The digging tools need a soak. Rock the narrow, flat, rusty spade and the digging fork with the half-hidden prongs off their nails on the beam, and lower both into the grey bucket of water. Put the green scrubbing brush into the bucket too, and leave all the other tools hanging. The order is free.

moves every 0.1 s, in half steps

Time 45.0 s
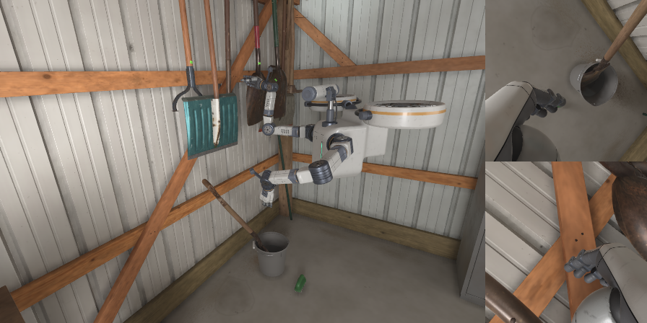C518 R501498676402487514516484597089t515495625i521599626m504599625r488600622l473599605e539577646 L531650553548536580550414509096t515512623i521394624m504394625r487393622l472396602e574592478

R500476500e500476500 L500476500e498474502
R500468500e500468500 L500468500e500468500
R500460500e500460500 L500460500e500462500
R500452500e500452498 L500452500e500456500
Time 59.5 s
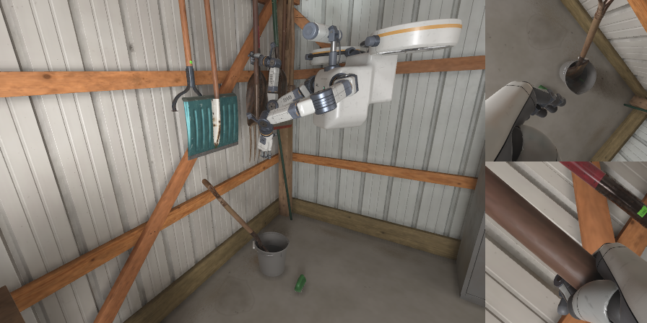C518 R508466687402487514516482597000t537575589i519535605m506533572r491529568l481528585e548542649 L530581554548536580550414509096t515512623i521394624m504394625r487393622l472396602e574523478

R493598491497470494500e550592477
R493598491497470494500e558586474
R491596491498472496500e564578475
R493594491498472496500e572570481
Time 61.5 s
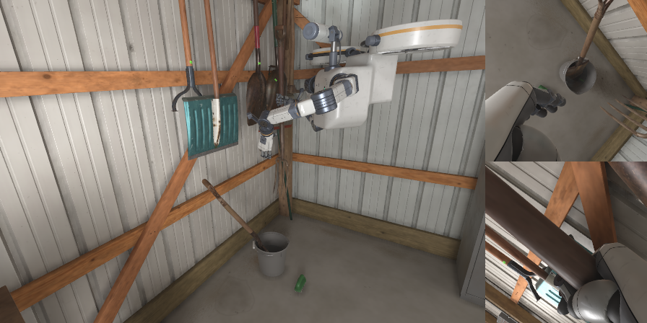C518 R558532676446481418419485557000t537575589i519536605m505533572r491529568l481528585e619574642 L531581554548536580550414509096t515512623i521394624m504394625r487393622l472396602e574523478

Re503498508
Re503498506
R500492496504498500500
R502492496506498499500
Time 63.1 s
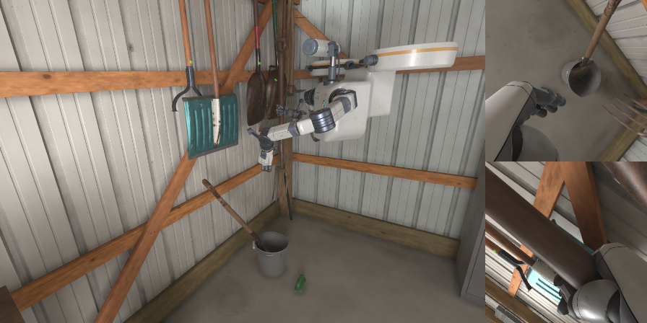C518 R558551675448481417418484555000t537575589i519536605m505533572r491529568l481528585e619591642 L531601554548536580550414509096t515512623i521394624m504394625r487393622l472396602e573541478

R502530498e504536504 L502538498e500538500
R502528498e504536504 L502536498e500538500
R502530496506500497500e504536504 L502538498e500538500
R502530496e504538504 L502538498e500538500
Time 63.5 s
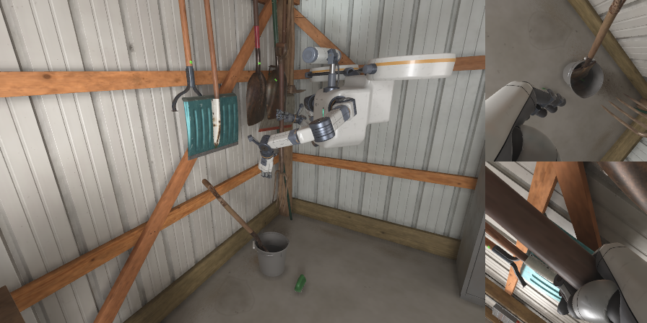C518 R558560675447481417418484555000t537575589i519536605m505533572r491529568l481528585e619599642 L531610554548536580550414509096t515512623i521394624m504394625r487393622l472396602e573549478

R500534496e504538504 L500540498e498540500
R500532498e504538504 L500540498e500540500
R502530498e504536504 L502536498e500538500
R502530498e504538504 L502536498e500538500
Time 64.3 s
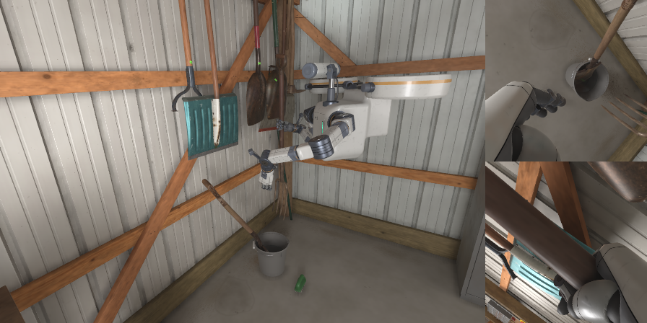C518 R558577675447481417418484556000t537575589i519536605m505533572r491529568l481528585e619617642 L530627554548536580550414509096t515512623i521394624m504394625r487393622l472396602e573566478

R500534498e504538504 L502540498e500540500
R500532498e502538504 L502540498e500540500
R502532498e502538504 L502540498e500540500
R502532496e504538504 L502540498e500540500
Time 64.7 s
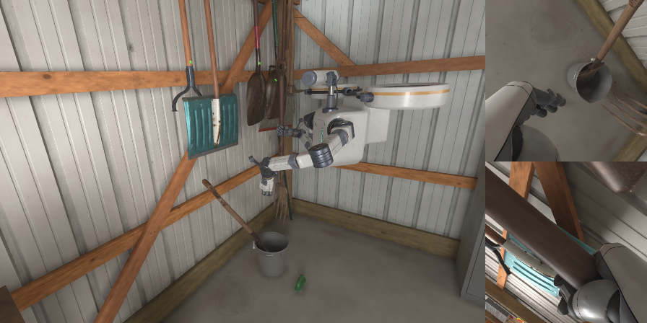C518 R558586675447481417418484556000t537575589i519536605m505533572r491529568l481528585e619626642 L531636554548536580550414509096t515512623i521394624m504394625r487393622l472396602e573575478

R502532496e504538504 L500540500e500540500
R502530498e504538504 L500538498e500540500
R502530498e504538504 L500538498e500540500
R500530498e504536504 L502538498e500538500
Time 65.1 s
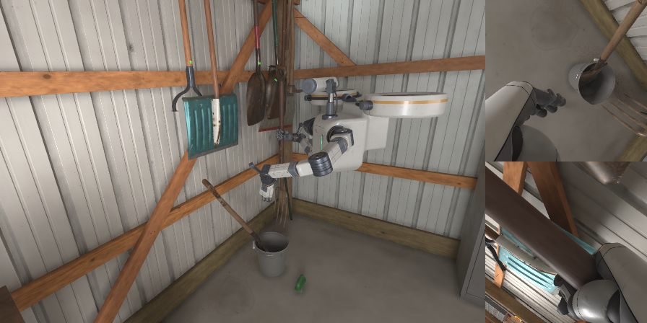C518 R558595675447481417418484556000t537575589i519536605m505533572r491529568l481528585e619634642 L531644554548536580550414509096t515512623i521394624m504394625r487393622l472396602e573584478

R500530496e504536504 L502536500e500538500
R500532498e504538504 L502538498e500540500
R502532498e504538504 L500540498e500540500
R502530498e504536504 L500538498e498538500
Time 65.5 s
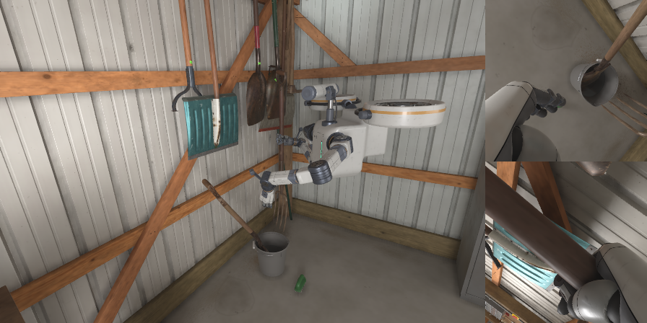C518 R558603675447481417418484556000t537575589i519536605m505533572r491529568l481528585e619643642 L531653554548536580550414509096t515512623i521394624m504394625r487393622l472396602e573593478

R502530496e504536504 L500538500e498538500
R502530496e504536504 L502536498e500538500
R502528498e504536504 L502536498e500536500
R500524498e505536506 L502532498e500536500
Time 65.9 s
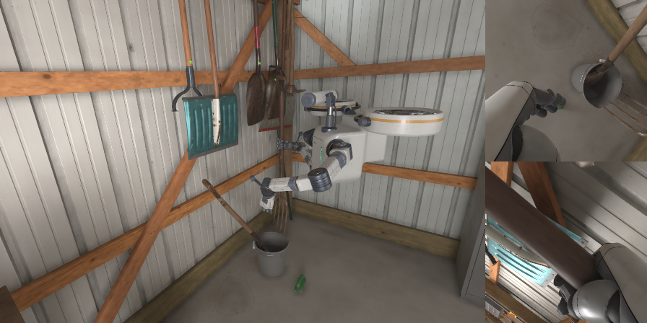C518 R558611675447481417418484556000t537575589i519536605m505533572r491529568l481528585e619651642 L531661554548536580550414509096t515512623i521394624m504394625r487393622l472396602e573601478

R500518498e505534510 L500526500e500532498
R502510498e505524508 L500518498e500522500
R502502498e504512504 L502510498
Re504500502
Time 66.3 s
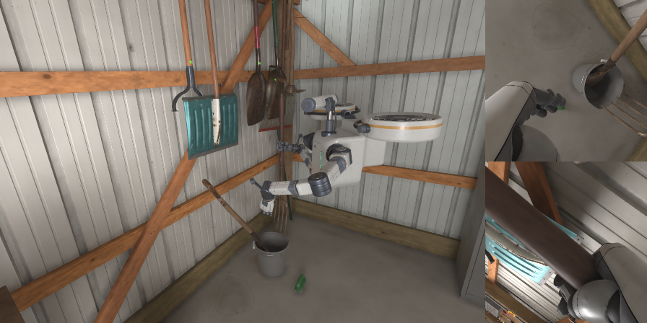C518 R558615675447481417418484556000t537575589i519536605m505533572r491529568l481528585e619657643 L531664554548536580550414509096t515512623i521394624m504394625r487393622l472396602e574606478

hold
hold
hold
R503504494506500499500
R505514489508502499500
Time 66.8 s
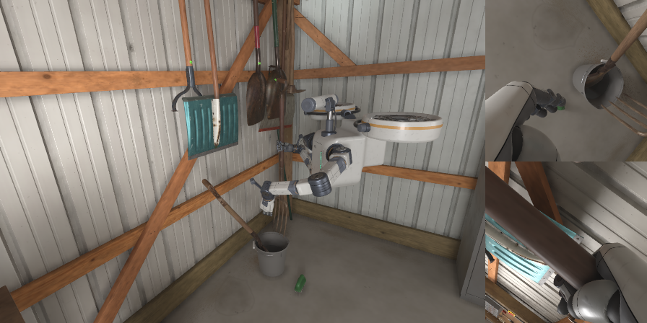C518 R558616675447481417419483556000t537575588i519536605m505533572r491529568l481528585e619657642 L531664554548536580550414509096t515512623i521394624m504394625r487393622l472396602e574606478

R507516487
R507514487508502499500
R505506491508502497500
hold
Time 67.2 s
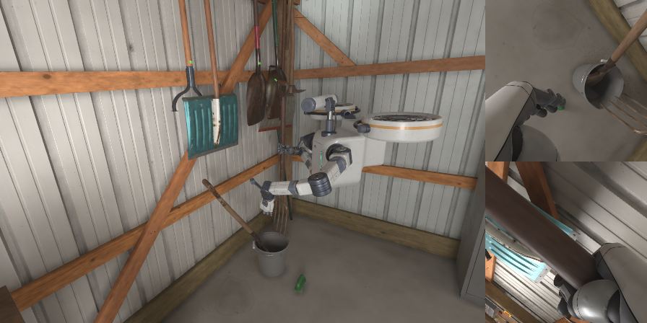C518 R559620673446483418420482557000t537575588i519536605m505533572r491529568l481528585e619658638 L531664554548536580550414509096t515512623i521394624m504394625r487393622l472396602e574606478

R500494498
hold
hold
L500500498
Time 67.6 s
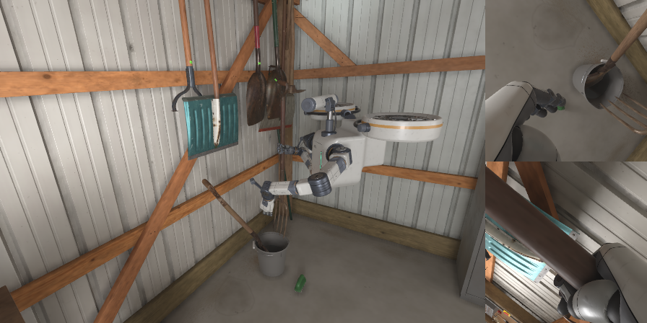C518 R559620673446483418420482557000t537575588i519536605m505533572r491529568l481528585e619658638 L531664554548536580550414509096t515512623i521394624m504394625r487393622l472396602e574606478

R500494498
R496494500
hold
hold
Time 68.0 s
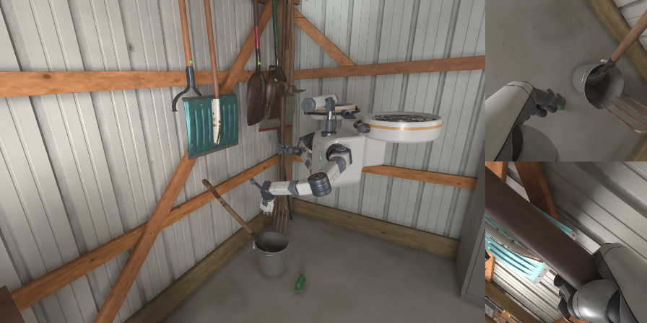C518 R559620674446483418420482557000t537575588i519536605m505533572r491530568l481528585e619658639 L531664554548536580550414509096t515512623i521394624m504394625r487393622l472396602e573606478

hold
R502496498 L500502500
R502502498e504506504 L500508500e500508500
R500510498e504516504 L502518498e500518500
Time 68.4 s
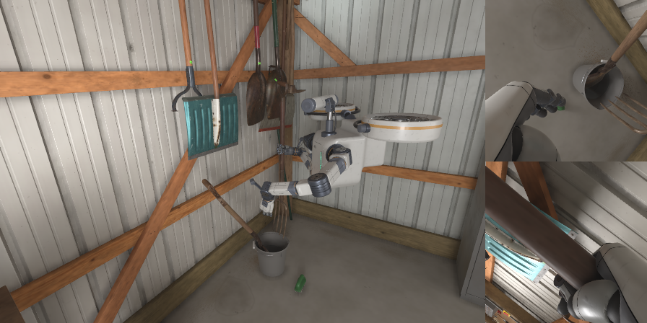C518 R559622674446483418420482557000t537575588i519536605m505533572r491529568l481528585e619659638 L530666554548536580550414509096t515512623i521394624m504394625r487393622l472396602e573607478

R500518498e504526504 L502526498e500526500
R500526498e504534504 L502534498e500534500
R502534498e504538504 L500540498e500542500
R502542498e504540502 L500548498e500546502
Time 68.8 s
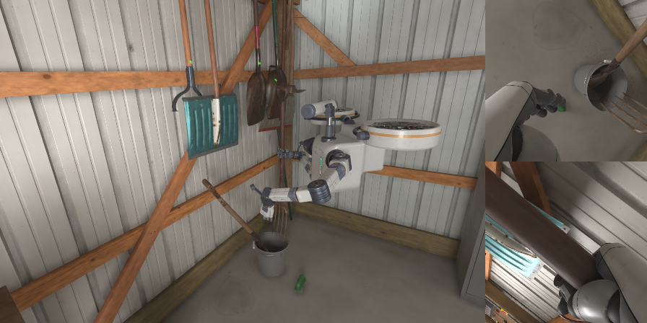C518 R559630674446483418420482557000t537575588i519536605m505533572r491529568l481528585e619666638 L531674554548536580550414509096t515512623i521394624m504394625r487393622l472396602e573614478

R502544498e504540500 L500550500e498546502
R500538498e502538502 L502544500e498542502
R500534498e502538504 L502540498e500540500
R500532498e504538504 L502540498e500540500
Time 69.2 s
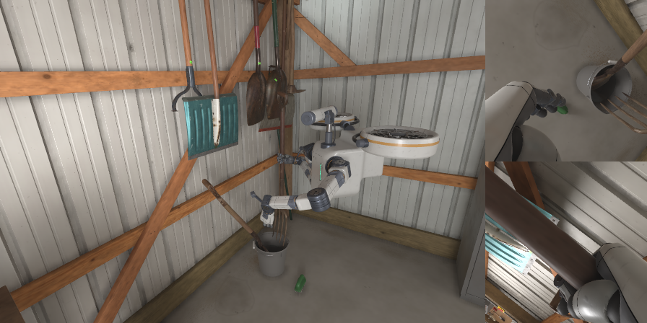C518 R559640674446483418420482557000t537575588i519536605m505533572r491529568l481528585e619675638 L531684554548536580550414509096t515512623i521394624m504394625r487393622l472396602e573623478

R502530498e504538504 L500538498e500538500
R502528498e505536506 L500534498e500536500
R502532498e504538504 L500540498e500540500
R500532498e504538504 L500538500e500540500
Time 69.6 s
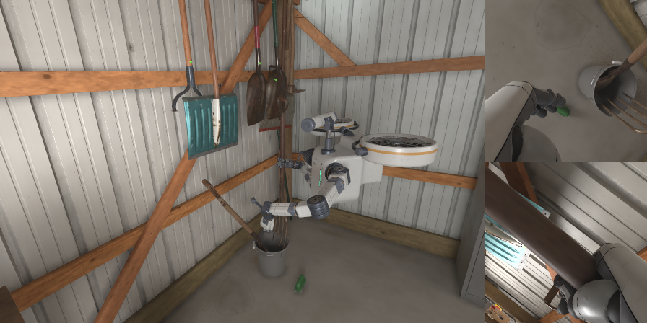C518 R559648674446483418420482557000t537575588i519536605m505533572r491529568l481528585e619684638 L531693554548536580550414509096t515512623i521394624m504394625r487393622l472396602e573632478

R500534498e504538504 L502542500e500540500
R500532498e504538504 L502540500e500540500
R502530498e504536504 L500536500e500538500
R502528498e504536504 L500536498e500536500
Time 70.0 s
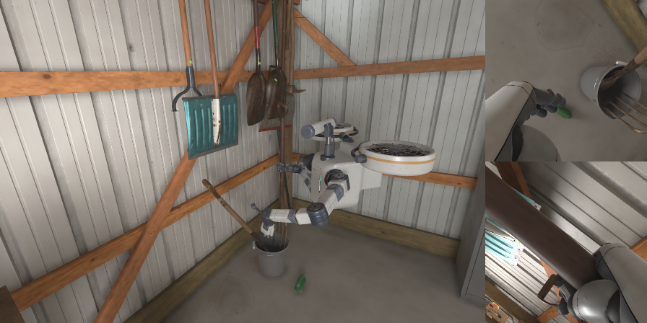C518 R559657674446483418420482557000t537575588i519536605m505533572r491529568l481528585e619692638 L531701554548536580550414509096t515512623i521394624m504394625r487393622l472396602e573641478

R500528498e505536506 L500536498e500536500
R500532498e504538504 L500538498e500540500
R502534498e502538504 L502540500e500540500
R502530498e502538504 L502538500e500538500
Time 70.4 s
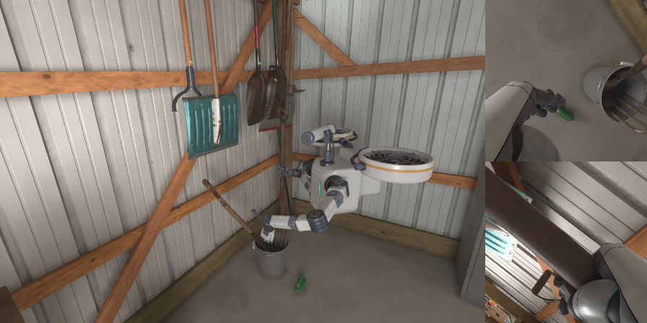C518 R559666673446483418420482557000t537575588i519536605m505533572r491529568l481528585e619701638 L531710554548536580550414509096t515512623i521394624m504394625r487393622l472396602e573650478

R500532498e504538504 L500538498e500540500
R500532498e505538506 L500538498e500540500
R500532498e505538506 L502540500e500540500
R502532498e505538506 L502540500e500540500
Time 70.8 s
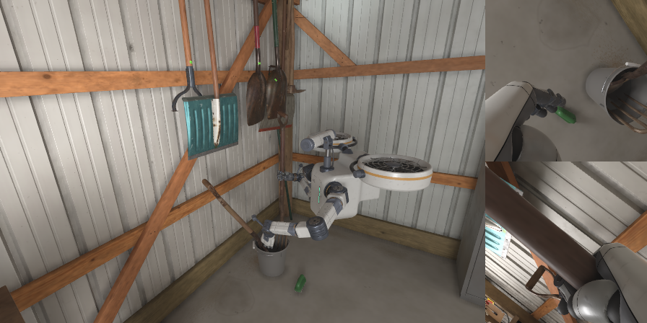C518 R559675673446483418420482557000t537575588i519536605m505533572r491529568l481528585e619710638 L531719554548536580550414509096t515512623i521394624m504394625r487393622l472396602e573658478

R502532498e504538504 L500540498e500540500
R500532498e504538504 L500540498e500540500
R500526500e503536506 L500532500e500536500
R500518498e505536510 L500524500e500532498
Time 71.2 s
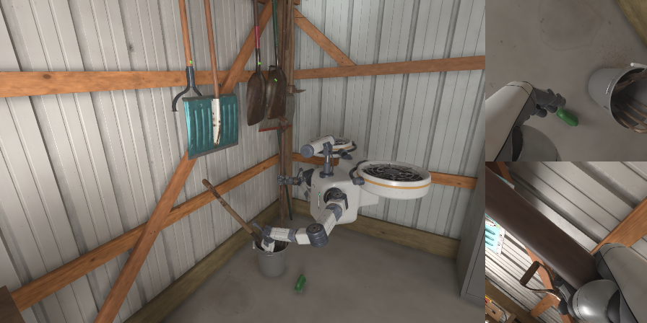C518 R559683674446483418420482557000t537575588i519536605m505533572r491529568l481528585e619719638 L531727554548536580550414509096t515512623i521394624m504394625r487393622l472396602e573667478

R500508498e505524506 L500516498e500520498
Re504508504
hold
hold
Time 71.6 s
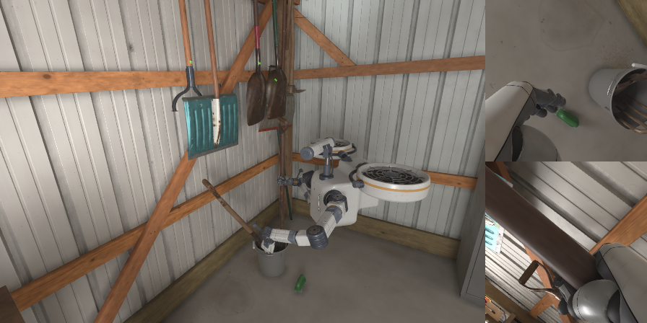C518 R559684673446483418420482557000t537575588i519536605m505533572r491529568l481528585e619722638 L531728553548536580550414509096t515512623i521394624m504394625r487393622l472396602e574669478

hold
hold
R502504500
R502516500
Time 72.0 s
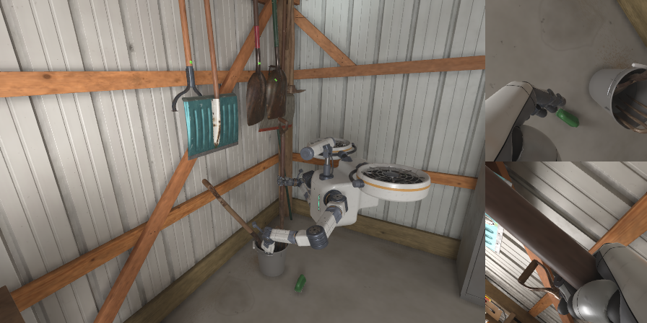C518 R559685674446483418420482557000t537575588i519536605m505533572r491530568l481528585e619722638 L531728553548536580550414509096t515512623i521394624m504394625r487393622l472396602e573669478

R502526500
R504530500506500499500
R506528499
R506522499
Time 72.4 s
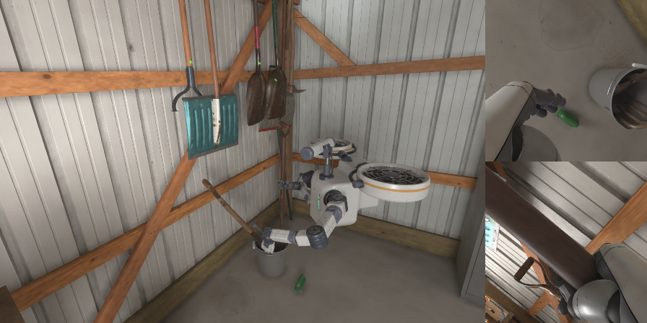C518 R560693674446482418420481557000t537575588i519536605m505533572r491529568l481528585e618723636 L531728554548536580550414509096t515512623i521394624m504394625r487393622l472396602e573670478

R504514502
R504512502
hold
R502506500502500498500
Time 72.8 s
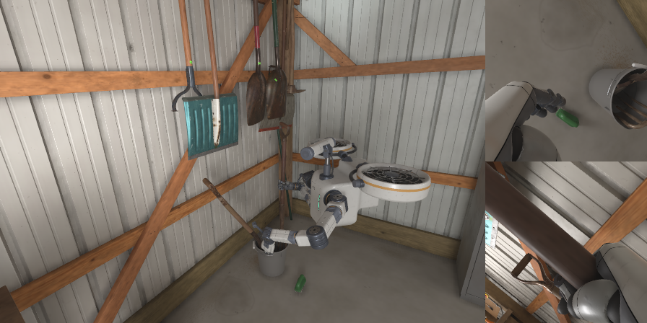C518 R560694674446483417419481556000t537575588i519536605m506533572r491530568l481528585e618722637 L531728553548536580550414509096t515512623i521394624m504394625r487393622l472396602e573669478

hold
hold
R502500498
R502504498498502502500t500511484i498495495m500501498r500501498l501499499
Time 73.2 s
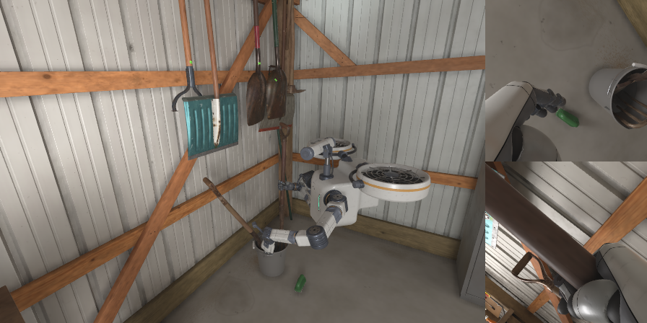C518 R560695674447482417419481556000t537575588i519536605m506533572r491530568l481528585e618722637 L531728553548536580550414509096t515512623i521394624m504394625r487393622l472396602e573670478

R504504500t501503497i499499498m500500499r500500499l501500500
Rt500499502i500501499m500501501r500501501l499501501
R502500500500502498500t499498503i500503500m500502501r499502501l499502501
R502498500t499495507i501507503m500504505r499503503l498504503
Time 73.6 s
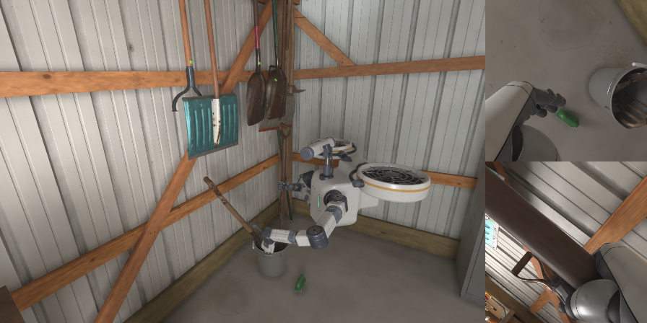C518 R560695675447482417419481556000t539572592i519538604m506533574r491530570l480530586e618722637 L531728553548536580550414509096t515512623i521394624m504394625r487393622l472396602e573670478

R502498502t492461531i503531515m499523535r497528539l495531522
Rt483432535i501556518m499559549r497561549l492565520
R502500500t482430523i499557511m499554541r496569539l495570506
R502504502t484459505i498547498m499536516r500533513l498552487
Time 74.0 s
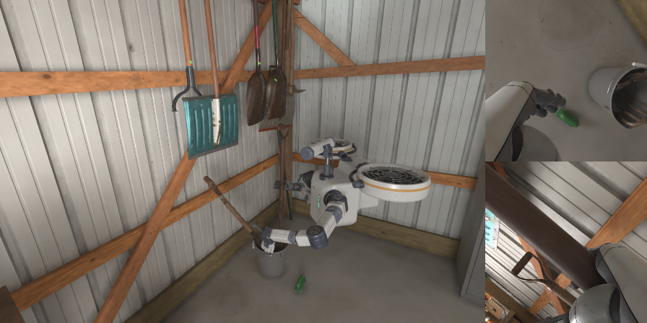C518 R561695675447482417419481556070t522506627i520597623m504586624r487591620l472598606e618722637 L531728553548536580550414509096t515512623i521394624m504394625r487393622l472396602e573669478

Rt492487498i498527494m500512502r500510502l501527484
R502502502t496498499i499514496r501500501l500516488
Rt498499499m500503501r500504501l502507494
R502500502i500495503m500502501l500500499
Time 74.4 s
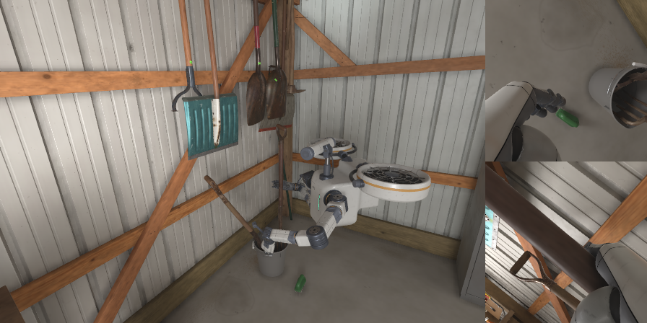C518 R561695675447482417420481556090t516500626i519617618m504593625r488594622l472616593e618722637 L531728553548536580550414509096t515512623i521394624m504394625r487393622l472396602e573670478

Rt499499499i501486506l500487510
R502500504i502481507m500501500r500501500l500483512
R505502508t499500499i502484505l500483511
R510504515l500491505
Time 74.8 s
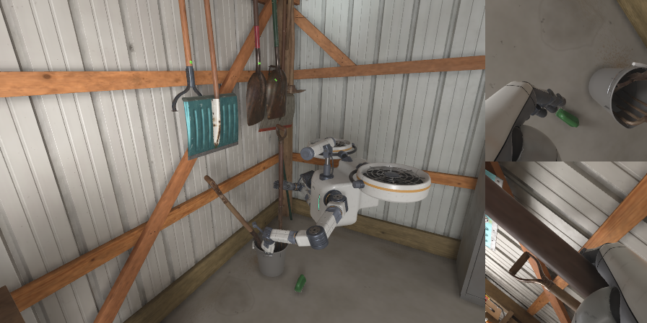C518 R562696677446482418420481557081t516500625i521597625m504594625r488595622l472598606e619722638 L531728553548536580550414509096t515512623i521394624m504394625r487393622l472396602e573670478

R514504521l500496502
R516504522
R517506524
R517506526
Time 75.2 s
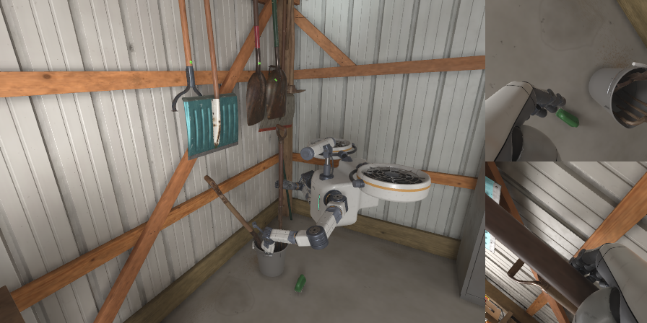C518 R566697682446482418420481556079t515500624i521595626m504594625r488595622l472596607e619720642 L531728553548536580550414509096t515512623i521394624m504394625r487393622l472396602e573670478

R519508532
R524508538
R532510541501502494500
R541514546505502487500
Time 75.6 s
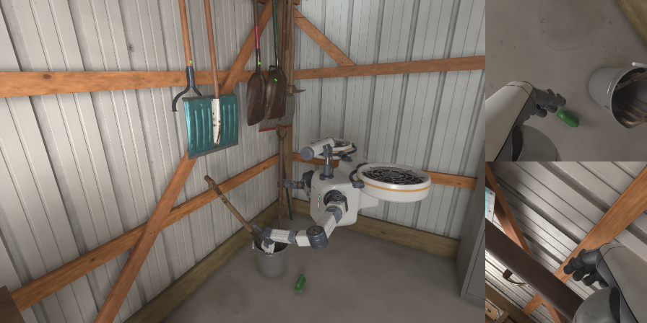C518 R572699690445484418420483557079t515500624i521595626m504594625r488595622l472596607e621717649 L531728553548536580550414509096t515512623i521394624m504394625r487393622l472396602e573670478

R547516545506504479500e540462542
R551518543507506473500e556454536
R557520542511508469500e554450533
R556520540511508469500e541452532
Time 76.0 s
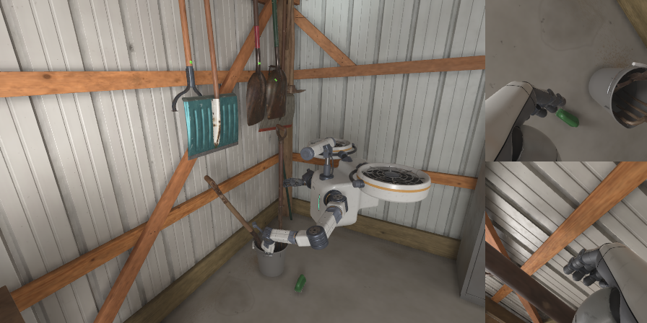C518 R583703700440501420420495560079t515500624i521595626m504594625r488595622l472596607e631708658 L531728553548536580550414509096t515512623i521394624m504394625r487393622l472396602e574670478

R554518541511506467500
R554518541511506467500
R554520539511508467500
R556522540511508467500
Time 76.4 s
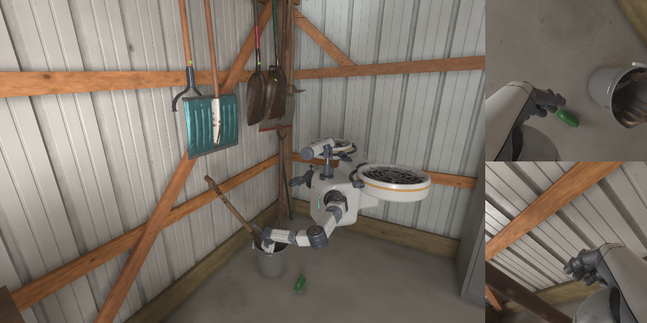C518 R595709709439523424424510565079t515500624i521595626m504594625r488595622l472596607e638696664 L531728553548536580550414509096t515512623i521394624m504394625r487393622l472396602e573670478

R554520541509506469500
R548516537509506471500
R528510521506504481500
hold
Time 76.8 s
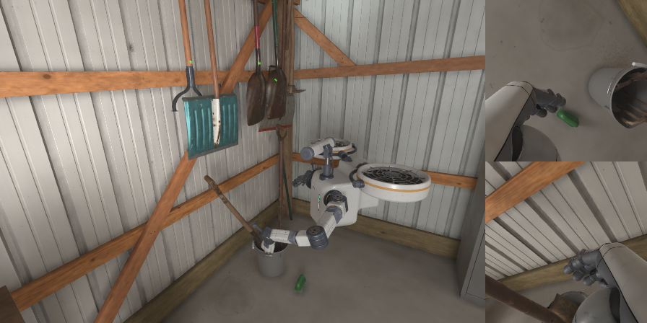C518 R604712716441537428429519568079t515500624i521595626m504594625r488595622l472596607e640687670 L531728553548536580550414509096t515512623i521394624m504394625r487393622l472396602e574670478

hold
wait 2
R500500500
R498502502
hold
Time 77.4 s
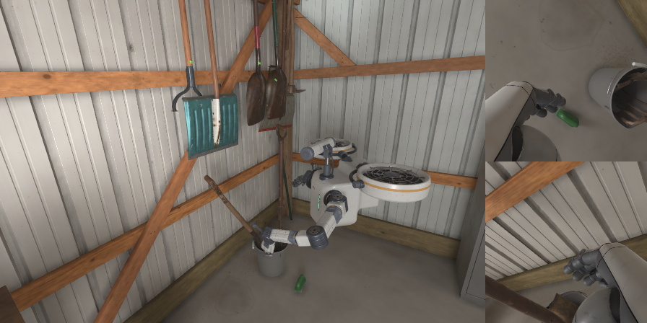C518 R603712716441537428429519568079t515500624i521595626m504594625r488595622l472596607e639687670 L531728553548536580550414509096t515512623i521394624m504394625r487393622l472396602e573670478

hold
R502502500502500498500
R517510506505502485500
R531520509507502473500
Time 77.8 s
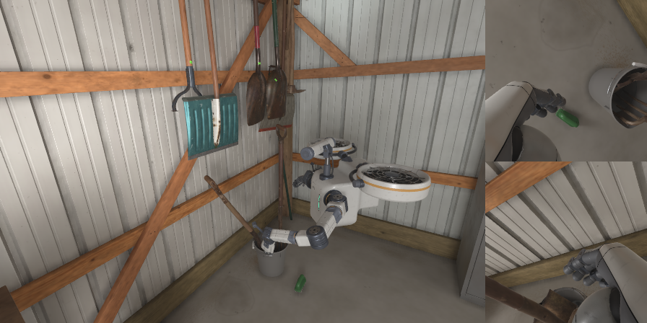C518 R606714717444543429431523569079t515500624i521595626m504594625r488595622l472596607e640686670 L531728553548536580550414509096t515512623i521394624m504394625r487393622l472396602e573670478

R523530490507498469500
R508538463507492467500
R496542442507490467500
R489544433505490469500
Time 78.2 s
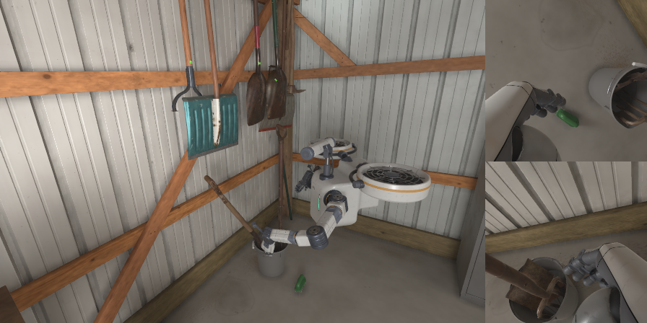C518 R608723708460559429435536567079t515500624i521595626m504594625r488595622l472596607e647688662 L531728553548536580550414509096t515512623i521394624m504394625r487393622l472396602e573670478

R487544429505488469500e527526445
R485544429505486469500e519524450
R485544429505488469500e509530453
R487546429505488467500e507528453
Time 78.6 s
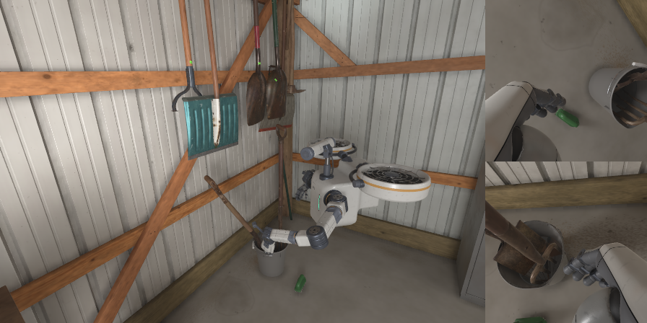C518 R606734692482568429440549563079t515500624i521595626m504594625r488595622l472596607e651694651 L531728553548536580550414509096t515512623i521394624m504394625r487393622l472396602e573670478

R487546429505486467500e508518459
R487546427505486467500
R485546427505488469500
R487546429505488469500
